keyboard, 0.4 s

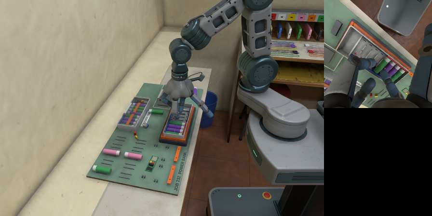R 48 603 796, 0 100 0, -36 0 -93, 22, tips 0 -21 157, 126 0 136, 0 20 158, -20 0 125. Base. Camera 686, -2 59 81, 100 3 0

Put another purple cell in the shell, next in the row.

> d35 r2 w94 e29
